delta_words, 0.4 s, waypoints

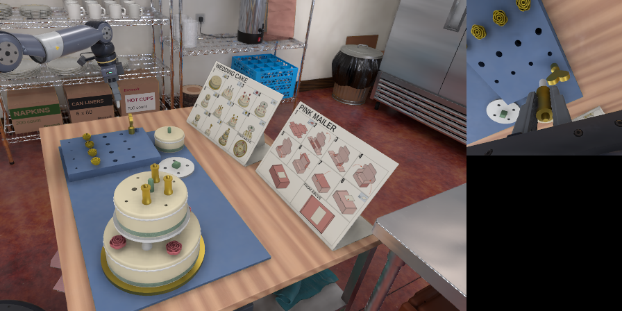R -373 519 1166, 17 98 6, -30 0 95, 20. Base. Camera 1502, 5 53 84, 100 -9 0

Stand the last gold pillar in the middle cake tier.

R right 31 up 49 near 84 cw 2 close 20 B500500500
